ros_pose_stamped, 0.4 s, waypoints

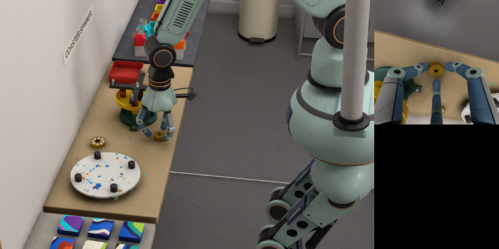R 410 205 826, 1 1 -100, 11 99 1, 40, tips 0 -29 146, 24 13 146, -24 14 146. Base. Camera -41 1542 1840, 22 -79 -57, -96 -28 2
pose: {position: {x: 0.4096, y: 0.2052, z: 0.8258}, orientation: {x: 0.055, y: 0.998, z: 0.005, w: 0.004}}
gripper: {position: 0.0405}
thumb: {thumb_x: 0.0000, thumb_y: -0.0290, thumb_z: 0.1462}
index: {index_x: 0.0244, index_y: 0.0134, index_z: 0.1464}
middle: {middle_x: -0.0242, middle_y: 0.0139, middle_z: 0.1464}
base: {forward: 0.0000, left: 0.0000, turn_left: 0.000}

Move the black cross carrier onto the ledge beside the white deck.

pose: {position: {x: 0.4298, y: 0.1890, z: 0.9295}, orientation: {x: 0.079, y: 0.997, z: 0.005, w: 0.007}}
gripper: {position: 0.0416}
thumb: {thumb_x: 0.0000, thumb_y: -0.0287, thumb_z: 0.1462}
index: {index_x: 0.0247, index_y: 0.0145, index_z: 0.1464}
middle: {middle_x: -0.0248, middle_y: 0.0146, middle_z: 0.1463}
base: {forward: 0.0001, left: 0.0000, turn_left: 0.000}
